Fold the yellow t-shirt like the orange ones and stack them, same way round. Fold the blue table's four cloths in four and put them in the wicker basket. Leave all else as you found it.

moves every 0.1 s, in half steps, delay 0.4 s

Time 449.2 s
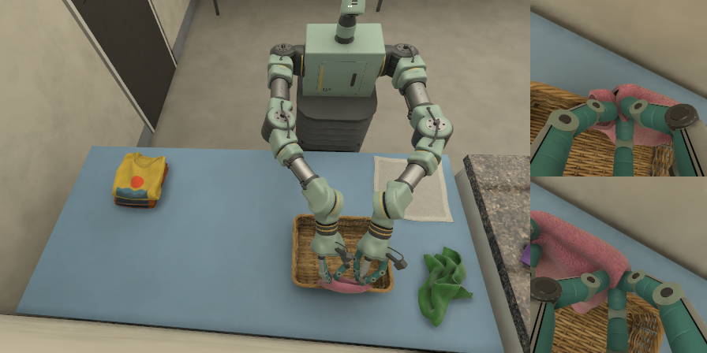C560 R527717287504572431401510504001t500483644i507499646m497500645e495670393 L551717284477571433444435449005t500510645i503493645m487500646e608674380

hold
R498516507 L500516506499500498500
R500534517 L500536517501500497500
R503552559513500500500 L505554558514500497500
R507558604525500499500 L509560603526500496500
R509566638542500497500 L513566638541498495500
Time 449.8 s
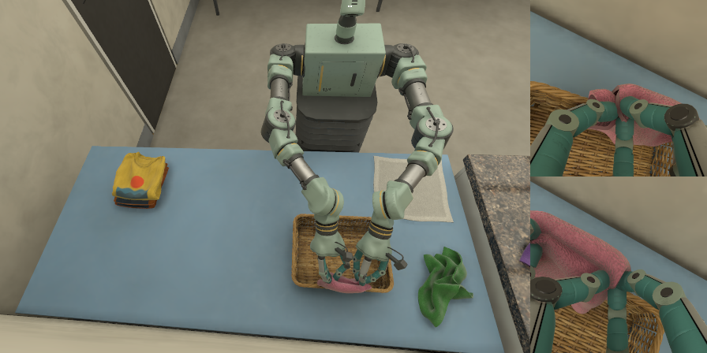C560 R527717287504572430401510504001t500483644i507499646m497500645e495670393 L551717284477571433444435449005t500510645i503493645m487500646e608674380

R511576648552500496500 L512576647552500496500
R510582629558500495500 L512582628558500495500
R508580602558500495500 L509582599558500495500
R506566566550500496500 L506566566549500494500
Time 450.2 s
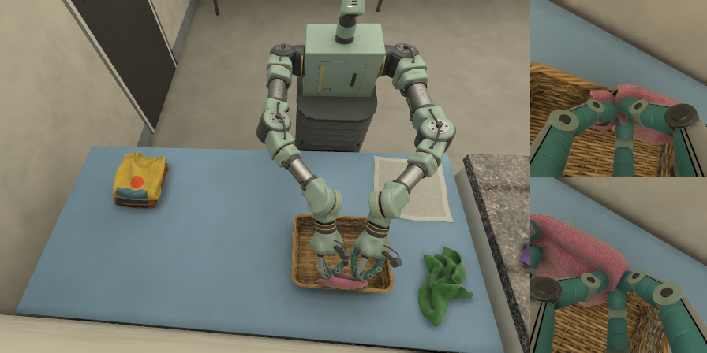C560 R527724293504575434401510504001t500483644i507499646m497500645e490670393 L552724290478575437443438446005t500510645i503493645m487499646e613675380

R503546542537500497500 L503544542537500497500
R500524523523500498500 L503522525523500498500
R501508515 L501508515
hold
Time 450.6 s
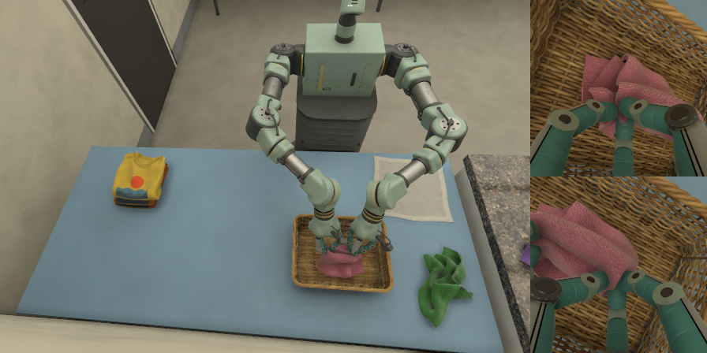C560 R529736314506590457401511507001t500483644i507499646m497500645e483669395 L554737311481590460441457431004t500510645i503493645m487499646e619676380

hold
hold
R498484501 L500484500
R498468501 L500468500
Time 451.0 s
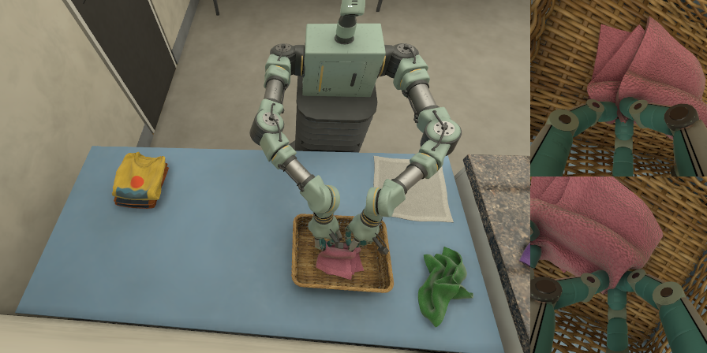C560 R530743319508596472401511509001t500483644i507499646m497500645e486672394 L554743317482595475441470425004t500509645i503493645m487499646e616678380

R499448498497500499500 L501446497498500501500
R499434498496500500500 L501434497496500501500
R499424498494500500500 L501424497494500502500
R497420499492500501500 L500420500492500501500
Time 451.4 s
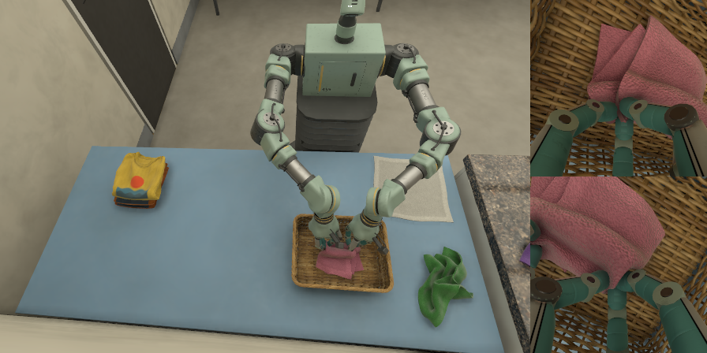C560 R530743319508596473401511509001t500483644i507499646m497500645e487673394 L554743317482595476441470425004t500509645i503493645m487499646e616678380

R497420499492500501500 L500420500492500501500
R498422501491502499500 L500422500492500501500
R499430503 L500430500494500500500
R499442503494500500500 L501442502494500500500
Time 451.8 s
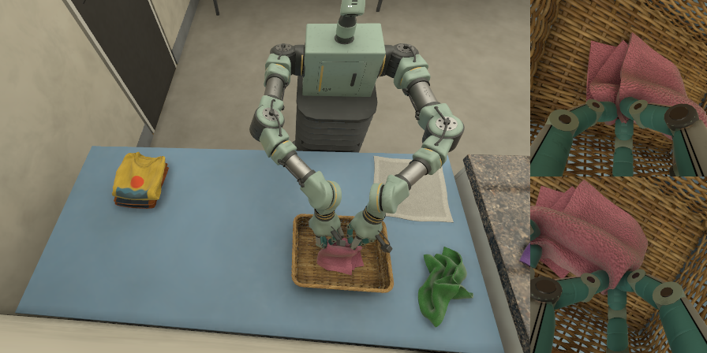C560 R530734318508595471401511509001t500483644i507499646m497500645e486667394 L554734316482595475441469426004t500509645i503493645m487499646e616673380

R499462503 L501462502
L501480504
hold
hold
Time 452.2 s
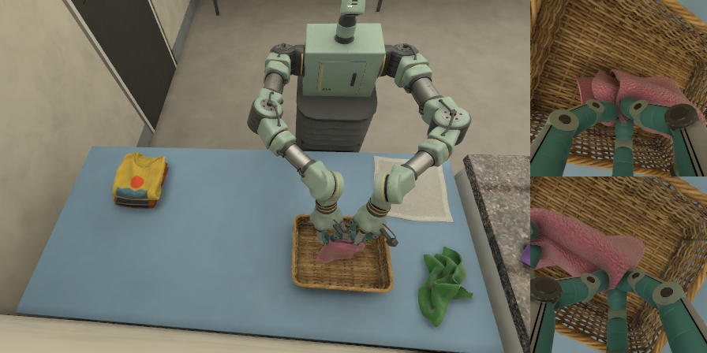C560 R529722318508594467401511509001t500483644i507499646m497500645e485660396 L554722315481594470441465427004t500509645i503493645m487499646e617666381

hold
hold
hold
hold
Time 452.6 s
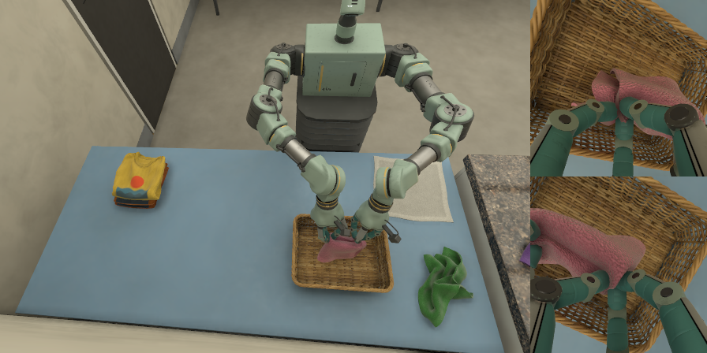C560 R529718318508594466401511508001t500483644i507499646m497500645e485658397 L554718315481593469441464428004t500509645i503493645m487499646e618663382

hold
hold
hold
R504510544 L504510544
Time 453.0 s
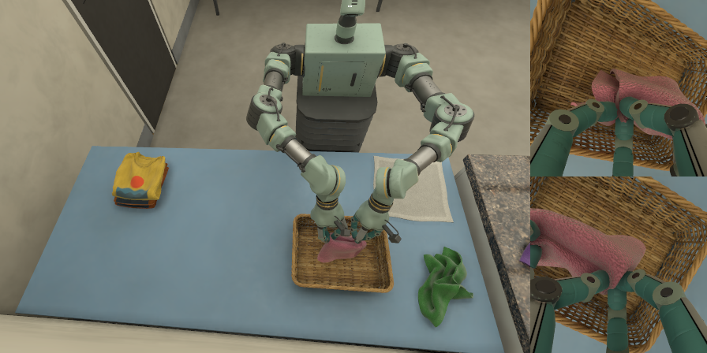C560 R529718318508594466401511508001t500483644i507499646m497500645e485658397 L554718315481593469441464428004t500509645i503493645m487499646e618663382

R506522583 L508522583
R511530631498502501500 L513530632
R514528663 L514528662
R515540687 L516540686500498500500
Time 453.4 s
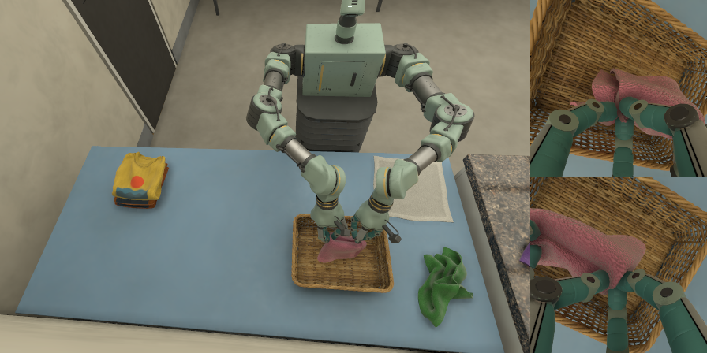C560 R529718318508594466401511508001t500483644i507499646m497500645e485658397 L554718315481593469441464428004t500509645i503493645m487499646e618663382

R516570708 L517570705e569528513
R517600716504500499500 L519600715
R517614716508500499500 L519616715508500499500
R514606698512500498500 L518608701513500500500
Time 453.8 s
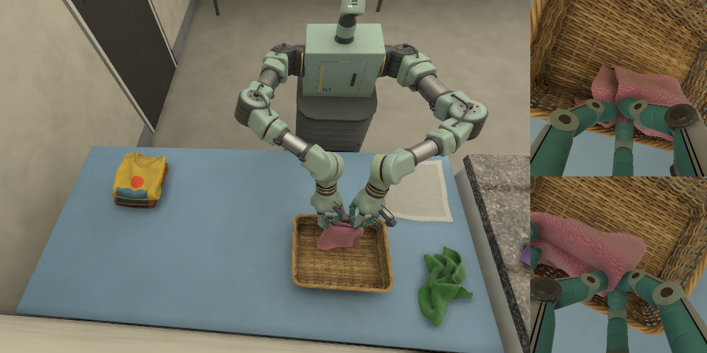C560 R531722333507593465401511509001t500483644i507499646m497500645e475654400 L556722331481593468441463428004t500509645i503493645m487499646e629662383

R513584666516500498500 L514584668516500498500
R508558625516500498500 L511558626516500498500
R505532575 L507532574
L503514537
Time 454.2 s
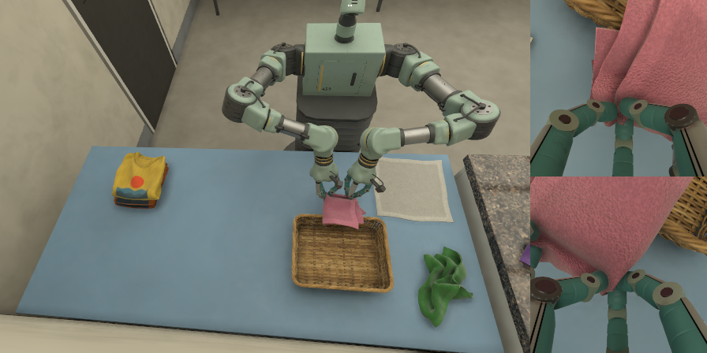C560 R534735365507593465401511509001t500483644i507499646m497500645e466655403 L559735363481593468441463428004t500510645i503493645m487499646e638667385

hold
hold
L501498502
L501498502
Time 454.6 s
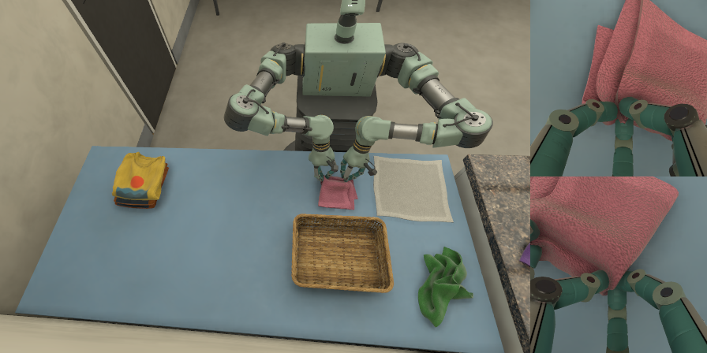C560 R536747388508596472401512510001t500483644i507499646m497500645e467662401 L561746386482595475441469425004t500509645i503493645m487499646e637675384

R500502504503500501500 L501502504504500499500
R500508506506500500500 L502506506506500500500
R501512508508500499500 L501512508508500499500
R499514509510500498500 L501514508511500500500
L501510508
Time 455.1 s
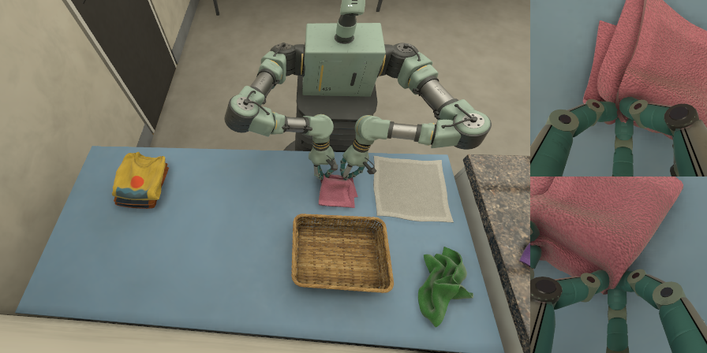C560 R536747389508596473401511510001t500483644i507499646m497500645e467663401 L561747387482595476441470425004t500509645i503493645m487499646e637676384

R500506506504500500500
R500500504
hold
R499498503 L501500502
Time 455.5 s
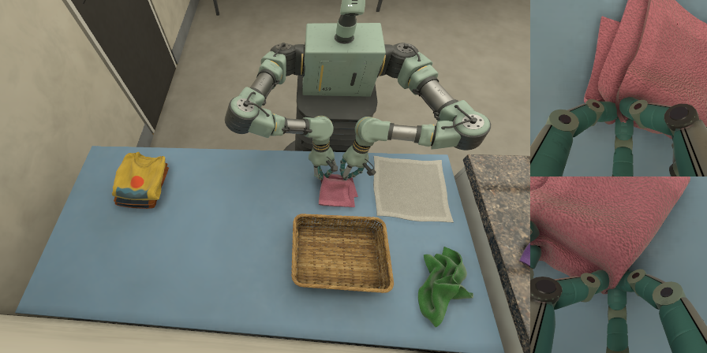C560 R536749390509597476401511510001t500483644i507499646m497500645e467665401 L561749388482596479441473424004t500509645i503493645m487499646e638677384

hold
Rt500525485i465484467m531484469 Lt500474482i472522470m538515468
Rt500515492i480492483m516492484 Lt500487491i486514485m524508483
Rt500499500i504506498m492506499 Lt500507499i508501498m502495497
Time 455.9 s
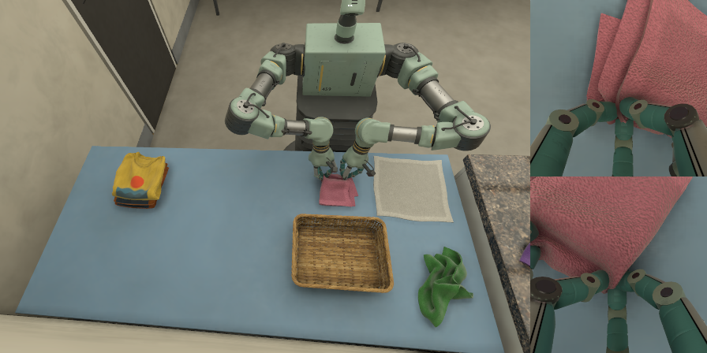C560 R536750391508597479401511510001t500483644i507499646m497500645e467665401 L561750389482597482441475423004t500509645i503493645m487499646e638678384

Rt500490502i516513501m480513502 Lt500517502i520494502m491488501
Rt500488503i518514502m478513503 Lt500518502i522493502m490486501
Rt500489503i516512502 Lt500515502i521491503m488487502
Rt500496501i507505501m493504501 Lt500505501i514493502m494495501
Rt500501500i501501500m499501500 Lt500499500i509495501m499500500
Rt500501500i499499500 Lt500495499i497501499m506505498
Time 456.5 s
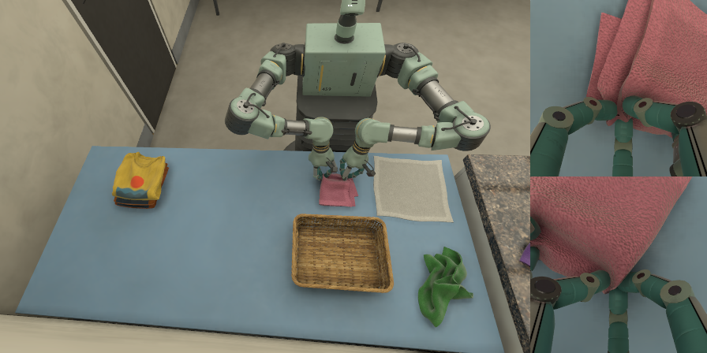C560 R536750391508597479401511510010t500481645i510504644m492505644e467665401 L561750389482597482441475423012t500516645i509493643m486495645e638678384

R498498501 L501498502t500487495i481510493m517511492
Lt500480491i470516486m525515486
L503498501m521512488
R497496503 Lt500493498i489506496m509505497
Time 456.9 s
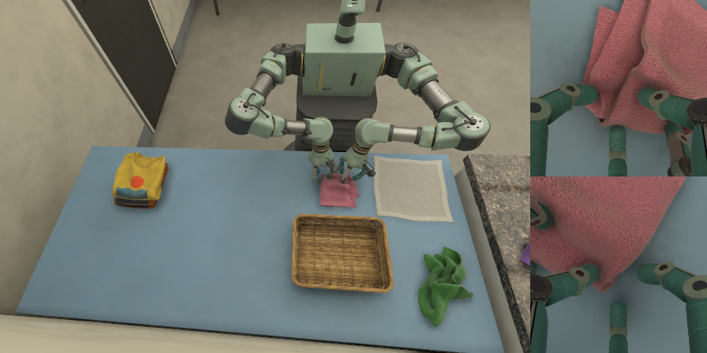C560 R536750391508597479401511510040t500472647i524514647m476514647e467665401 L561750389482597482441475423044t500529647i529485647m476485647e638678384

R497496503t500501499 Lt500498501i497501501m502501501
R497496503 L503498503t500500501i500499502m499499502
R496498501t500502499 L503496503499502498500t500500501i500498502m498499502
R496498501 L505496502t500500501i501498502m498499502
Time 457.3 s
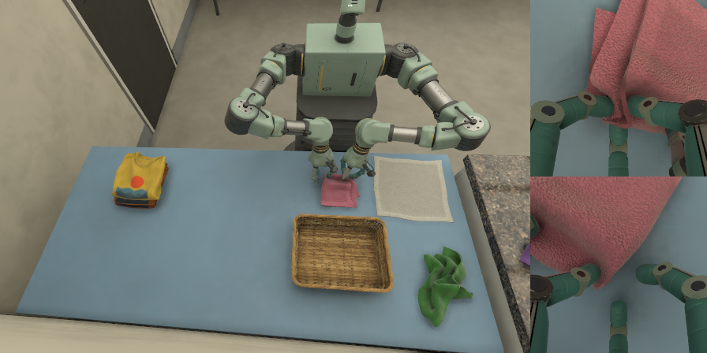C560 R536750391508597479401511510039t500472647i523514647m476514647e467665401 L561750388482597482441475423010t500516642i512495640m491495640e638678384

R494496502 L504496500t500501501i501498501m498499502
R495494504 L505496502i501499501m498499502
R493492505 L505496502i501499501
R493492505 L506492504t500501501i501499501m499499501
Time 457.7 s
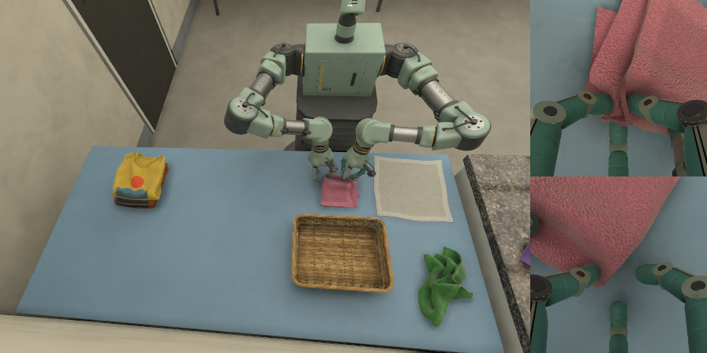C560 R536750391508597479401511510039t500472647i523514647m476514647e466665401 L562750389482597482441475423015t500518644i514493643m489493643e639678384

R493490503 L507490502500498500500i501499501
R494486502t500501500 L507484502501494502500m499500500
R494478502498498501500 L506478500501484502500
R494470500 L506470500501474502500t500499500
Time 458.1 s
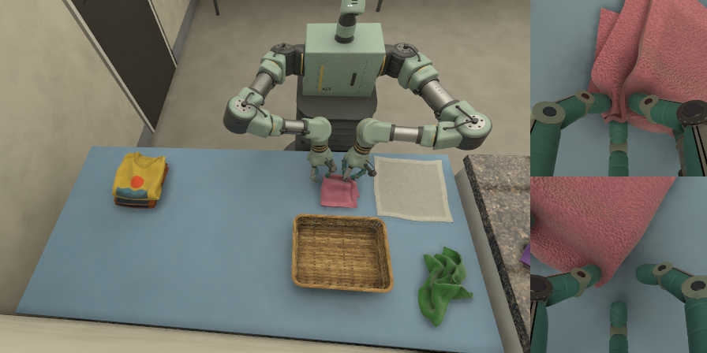C560 R535749391508597479401511510038t500473646i523514647m476514647e465665401 L563750388483597482440475424019t500519645i515491645m486492645e639678384

R493460498497498503500t500499500 L506462498501468502500
R492456496t500499500 L505456496501466504500
R494454496497498503500 L504454494501466504500t500506501i506497501m493495501
R495456493 L504456492503464503500t500508501i507496501m492495501
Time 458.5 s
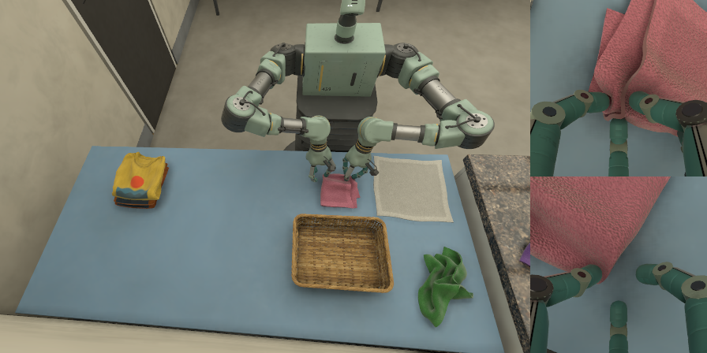C560 R534748391508597479401511510038t500474646i523514647m476514647e464664402 L564748388483597482442475422021t500520646i516490646m485492646e641677385

R496462491 L504462492504458505500t500507500
R496466489499500503500 L502466489505454507500e501486502
R497470486 L503470486503450507500
R496472484497500503500 L503472484504450509500
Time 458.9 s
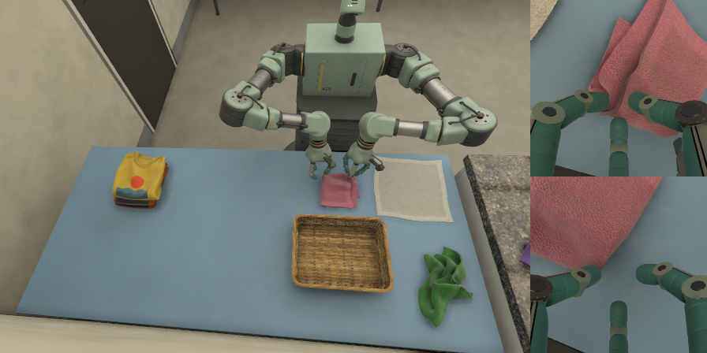C560 R533742390507597477401510509038t500473646i523514647m476514647e463659404 L564742387485597480458475413023t500520646i517490646m484491646e641674385

R497474482 L502474482504450509500
R496478482 L502478482504452509500
R497478480498500501500 L499480481503454507500
R495482481498500501500 L499482479503456507500
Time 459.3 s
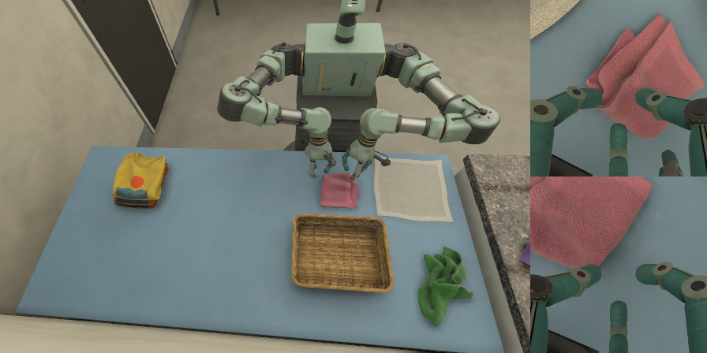C560 R532736389506597477401508509038t500473646i523514647m476514647e463654406 L565736385487597479480476405037t500527646i523487647m477487647e641672385

R495484481 L499484479502460506500
R495486481498500501500 L499484479502462506500
R497486480 L499486481502466506500
R497488482496500501500 L499488481502470506500
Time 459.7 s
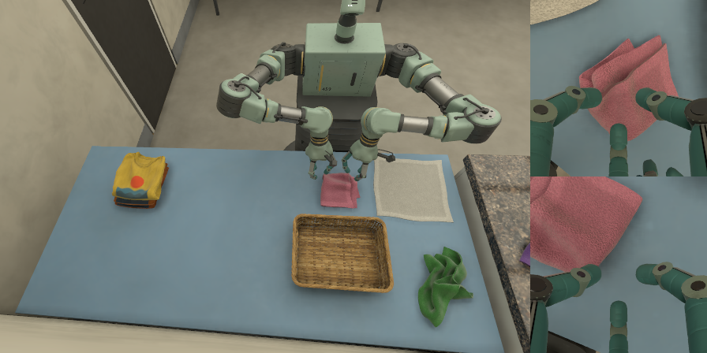C560 R531733385505597476401508508038t500473646i523514647m476514647e462652407 L565733382488597477508478403037t500527646i523486647m477487647e641671385

R496490484 L500490483500474506500
R498492488 L500492487500478504500
L500494494
R499496498
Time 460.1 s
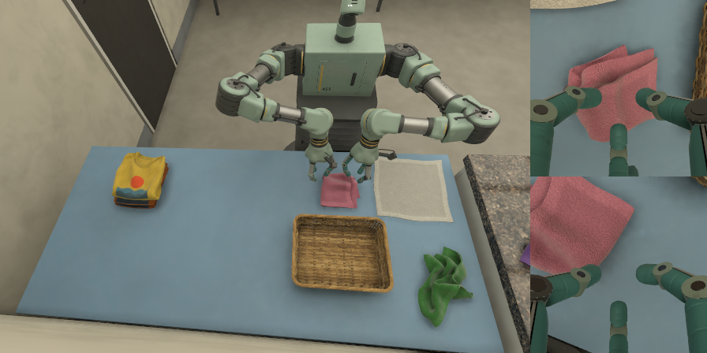C560 R530731382505597475401507508038t500473646i523514647m476514647e462651407 L565731379490597476529480406037t500527646i523486647m477487647e641672385

L500498500500498500500
hold
hold
hold
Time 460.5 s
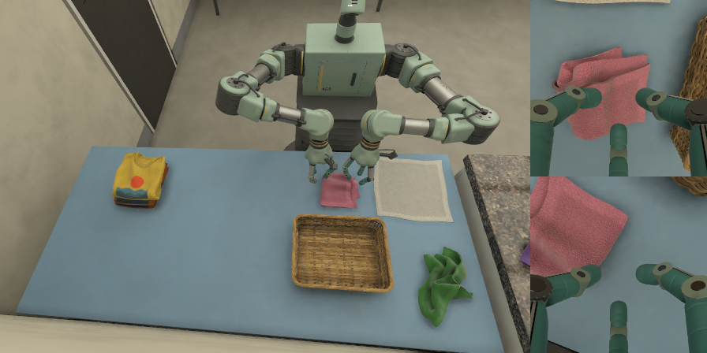C560 R530729379505596474401507508038t500473646i523514647m476514647e462650407 L565730376490596475542481411037t500527646i523486647m477487647e640672385

hold
R500498500
R501498497e502498499
Re504500499
R502498499
hold
L499496503
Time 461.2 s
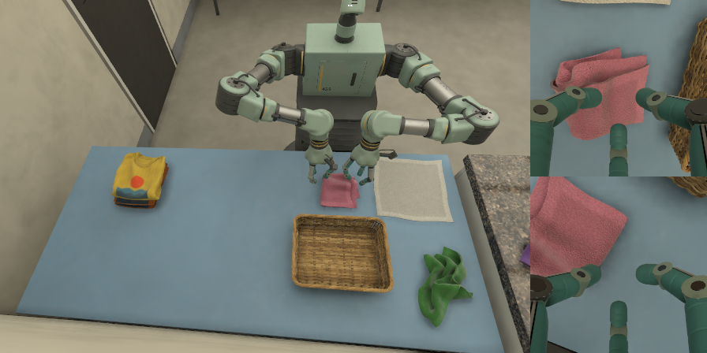C560 R530729379505596474401507508038t500473646i523514647m476514647e462650407 L565730376491596475542481411037t500527646i523486647m477487647e640672385

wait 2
R495498504502500499500 L496498495502496499500
R489498506 L491500486504490500500
R480498510506500498500 L482502475508484499500
R474498512507500497500 L475506467513478500500
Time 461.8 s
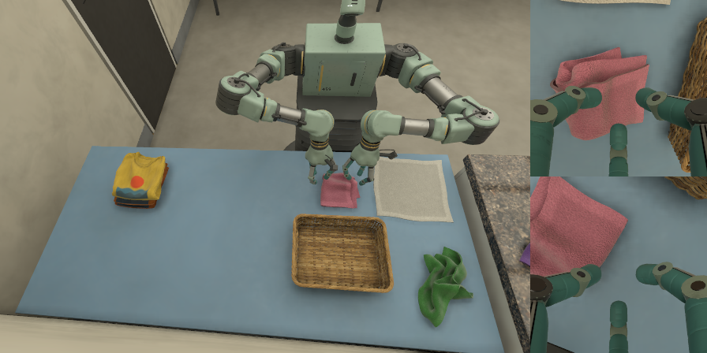C560 R530729378505596474401507508038t500473646i523514647m476514647e463650407 L565730376491596475542481411037t500527646i523486647m477487647e640672385

R469498514510500498500 L471510462516474498500
R467498515510500498500 L467514459519470499500
R467498515512500498500 L465518458519466499500
R467496515512498498500 L465522458519464499500
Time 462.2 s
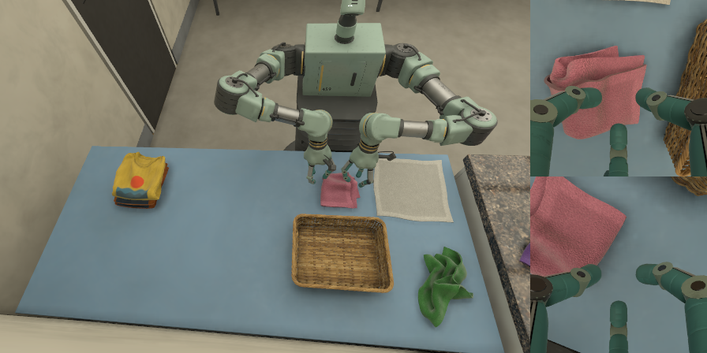C560 R529730379505597475401507508038t500473646i523514647m476514647e461650408 L564730374492597477546483413037t500527646i523486647m477487647e639672384

R469496514510500498500 L462528461521464499500
R471498513508500499500 L459534466522464496500
R475498514504500499500 L459540471522466496500
R479498512 L461546476522468496500
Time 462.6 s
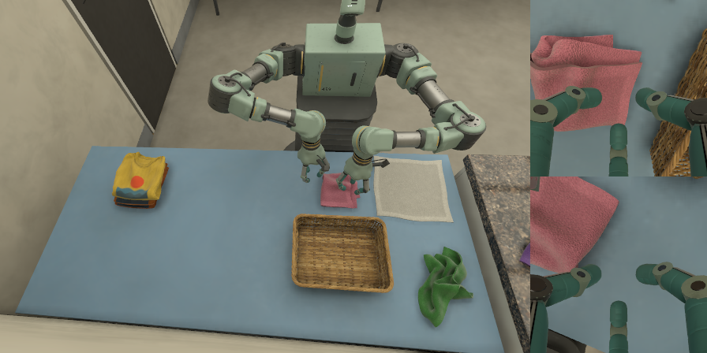C560 R524730381506598480401508509038t500473646i523514647m476514647e456651411 L559732368495599485559491420037t500527646i523486647m477487647e632675382

R485498510 L470550483520474497500
L481548490514482497500
L490546497508490499500
L498542501
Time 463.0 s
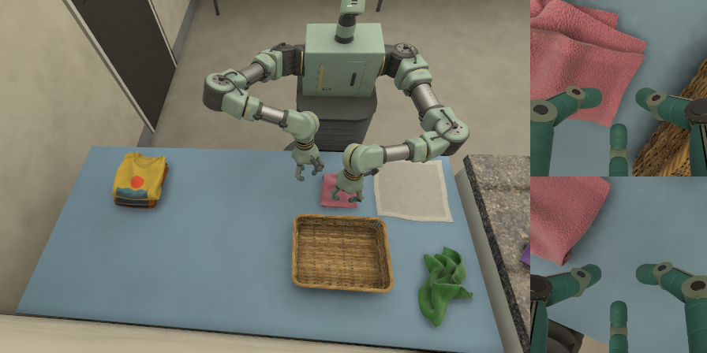C560 R519730383507599485401509509038t500473646i523514647m476514647e451652414 L552739361499600499575499434037t500527646i523486647m477487647e622679380

L501538502
L501530502
L501522502
hold
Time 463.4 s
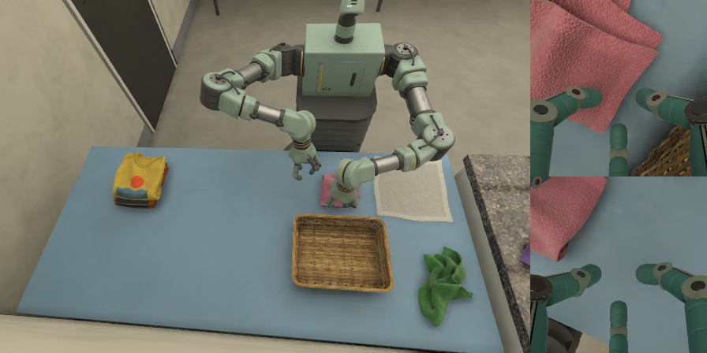C560 R517730384508599485401509508038t500473646i523514647m476514647e449652415 L548747360501600507581503442037t500527646i523486647m477487647e614684380

hold
hold
Li500500499
hold
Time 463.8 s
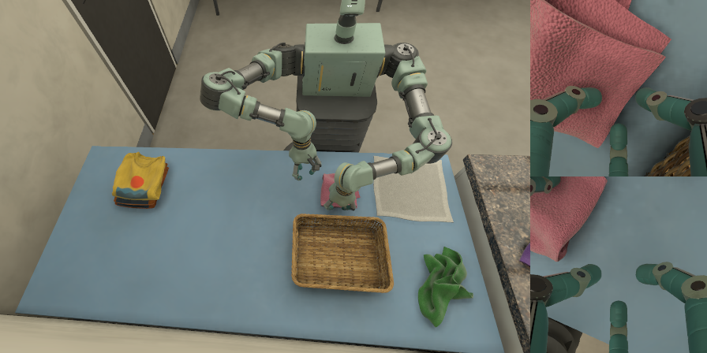C560 R517730384508599485401509509038t500473646i523514647m476514647e449652415 L548751360501600507582504442037t500527646i523486647m477487647e614688380

hold
L503498501
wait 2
L503500501
L501502502i500501501
L501504502
L501506502
L503508501
L503506501
hold
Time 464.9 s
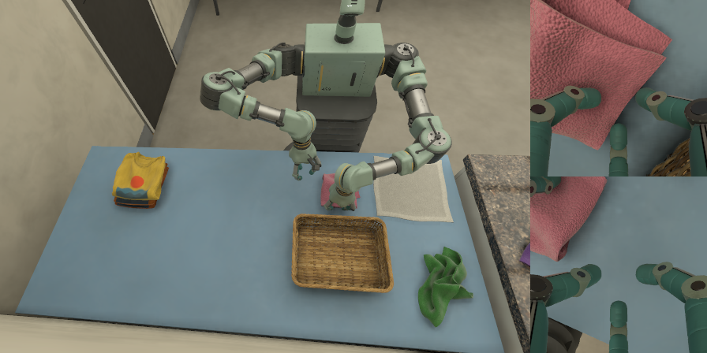C560 R517730384508599485401509509038t500473646i523514647m476514647e449652415 L548752360500600507581504442038t500527646i523486646m477487647e614689380

hold
hold
hold
Lt500495500i496503500m505503500
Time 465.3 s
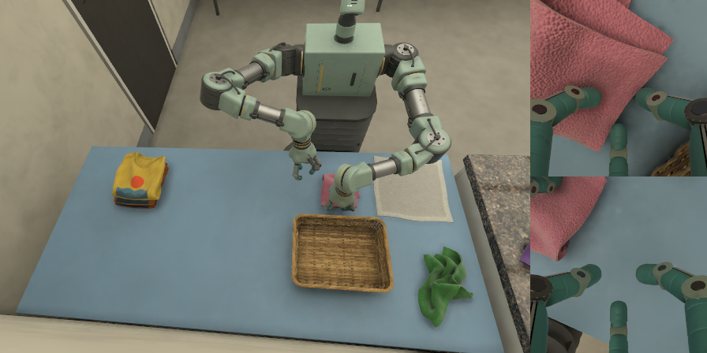C560 R517730384508599485401509508038t500473646i523514647m476514647e449652415 L548753360500600507581504442038t500527646i523486647m477487647e614689380

L503504501
Li496503500
Lt500495500i496503500m505503500
Lt500495500i496503500m505503500
Lm505503500
Lt500495500i501500500m505503499
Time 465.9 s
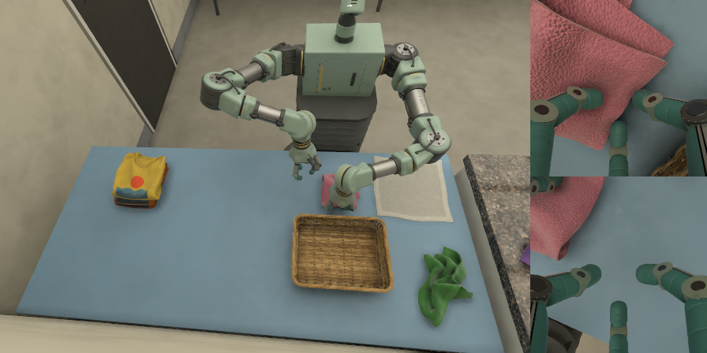C560 R517730384508599485401509509038t500473646i523514647m476514647e449652415 L548753360500600507581504442031t500523646i521487647m481489647e614689380

Lt500495500m505503499
Lt500495500m505503499
L501504502t500495500m504502500
Lt500495500i501499501m504502500
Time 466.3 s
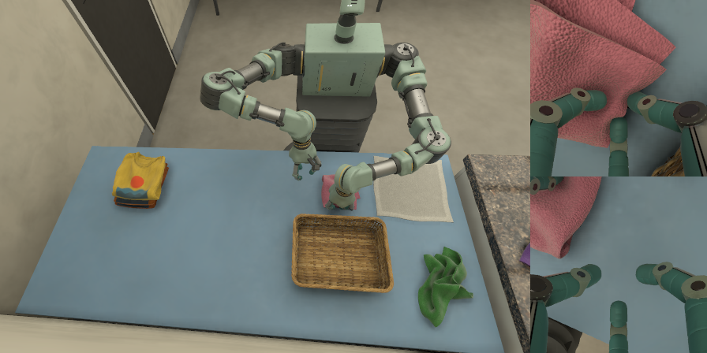C560 R517730384508599485401509508038t500473646i523514647m476514647e449652415 L548753360500600507581504442021t500518646i519489646m485492647e614689380

Lt500495500m504502500
Lt500494500i501499501m505503500
Lt500494500m505503500
Lt500493499m506504499
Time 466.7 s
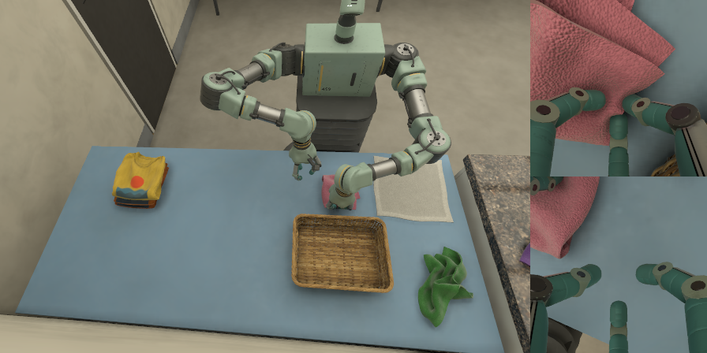C560 R517730384508599485401509509038t500473646i523514647m476514647e449652415 L548753359500600507581504442015t500512647i520489646m490494647e614689380

Lt500492499m507505499
L501506504t500490494i492504497m512508492
L501504504t500478486i477513488m527517479
Lt500469476i465520475m537522462
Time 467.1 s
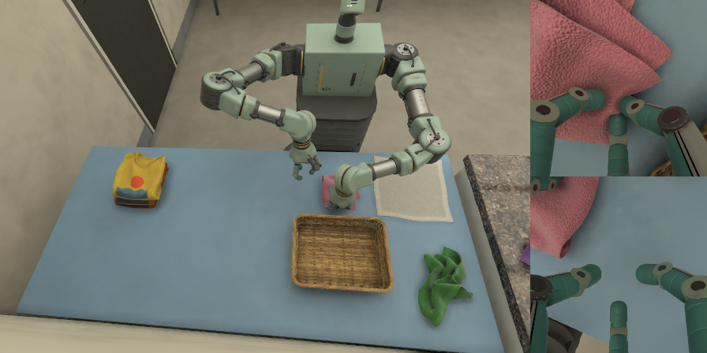C560 R517730384508599485401509508038t500473646i523514647m476514647e449652415 L548753359500600507581504442011t500508648i520489646m492495649e614689380

Lt500468475i465520473m538524459
L503504501t500469476
hold
hold
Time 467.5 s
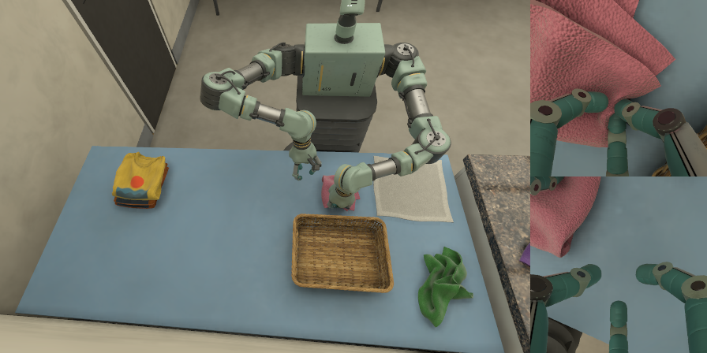C560 R517730384508599485401509508038t500473646i523514647m476514647e449652415 L548753360500600507581504442003t500503646i516491644m496495648e614689380

hold
L501504502
hold
L501506502
hold
L503504501
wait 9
L501490502
L501482504502498499500
L502468506
L502460512504500499500
L502452516504500499500
